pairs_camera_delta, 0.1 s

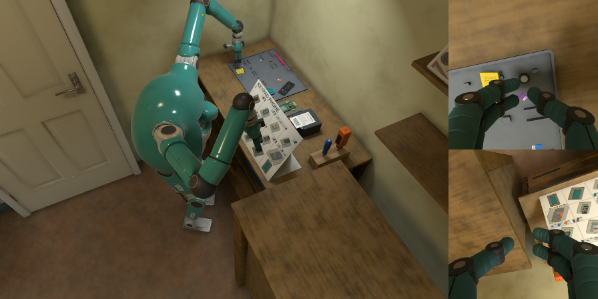R 131 -19 1283, 29 56 78, -12 -78 61, 22, tips 0 -20 145, 12 19 146, -12 19 147. L 78 -559 2102, 2 58 82, -16 -80 57, 9, tips 0 14 146, 12 -12 147, -12 -12 147. Base. Camera 2275, -3 -58 -82

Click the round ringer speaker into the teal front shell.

R: position x=+0 y=+0 z=+0 grip=+1 thumb thumb_x=+0 thumb_y=+0 thumb_z=+0 index index_x=+0 index_y=-1 index_z=+0 middle middle_x=+0 middle_y=+0 middle_z=+0 | L: position x=-2 y=+2 z=+6 rotation rx=+0.1 ry=+0.2 rz=+0.3 thumb thumb_x=+0 thumb_y=+1 thumb_z=+0 index index_x=+0 index_y=+1 index_z=+0 middle middle_x=+0 middle_y=+1 middle_z=+0 | base forward=+0 left=+0 turn_left=+0.0
